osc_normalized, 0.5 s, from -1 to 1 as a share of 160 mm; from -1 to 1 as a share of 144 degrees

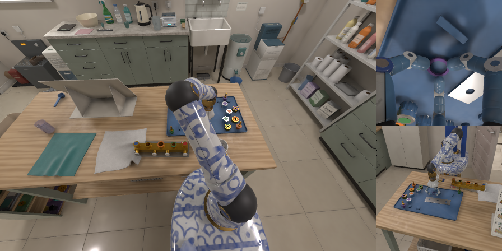R 527 3 887, 0 0 -100, 99 10 0, 28, tips 0 -24 132, 18 10 132, -18 11 132. Base. Head -4 54. Camera 13 146 1588, 59 -4 -81, -7 -100 0

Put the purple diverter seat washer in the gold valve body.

[-0.070, 0.158, 0.280, 0.000, -0.001, 0.046, 0.81, 0.000, 0.007, -0.007, 0.000, 0.000, 0.000, 0.000, 0.000, 0.000, 0.000, 0.000, 0.000, 0.000, 0.000]
